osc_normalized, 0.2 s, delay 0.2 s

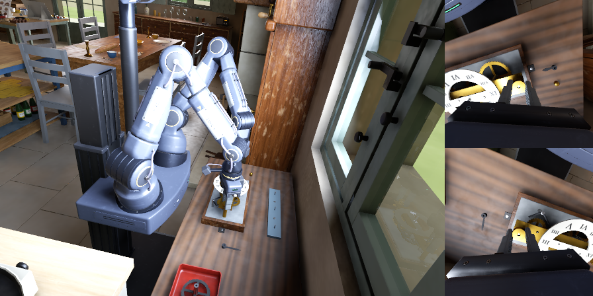R 361 -89 99, 0 0 -100, -41 91 0, 26. L 359 144 100, 0 0 -100, 37 93 0, 26. Base. Camera 404 -833 750, -10 86 -50, 98 18 12

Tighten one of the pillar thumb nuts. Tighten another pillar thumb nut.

[0.000, 0.000, 0.000, 0.000, 0.000, 0.000, 0.31, 0.000, 0.000, 0.000, 0.000, 0.000, 0.000, 0.31, 0.000, 0.000, 0.000]
